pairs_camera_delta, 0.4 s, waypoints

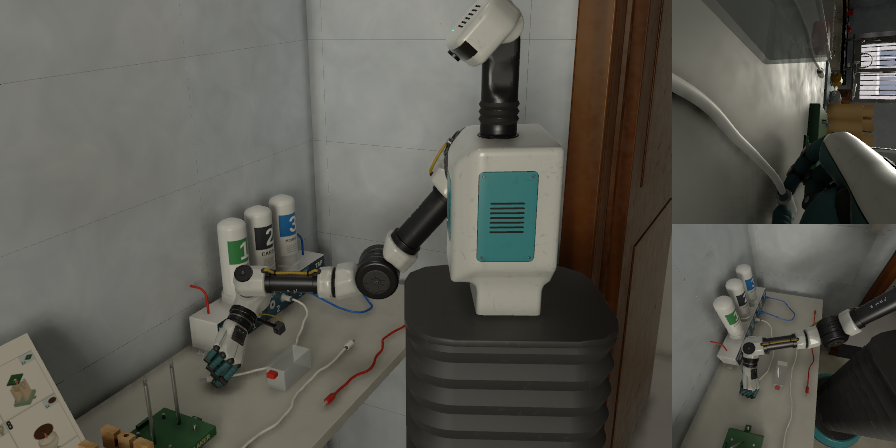R -283 354 1514, -65 76 6, 27 30 -91, 2, tips 18 35 105, 18 60 108, 7 44 63, -10 42 57, -22 41 52. Base. Camera 1646, -4 -94 -33

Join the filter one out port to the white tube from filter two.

position x=-3 y=-77 z=-26 rotation rx=-1.6 ry=-1.7 rz=+6.1 grip=-2 thumb thumb_x=+0 thumb_y=+5 thumb_z=-2 index index_x=+1 index_y=-8 index_z=-4 middle middle_x=+0 middle_y=+1 middle_z=-1 ring ring_x=-1 ring_y=+2 ring_z=-2 little little_x=+0 little_y=+1 little_z=-1 | base forward=+0 left=+0 turn_left=+0.0
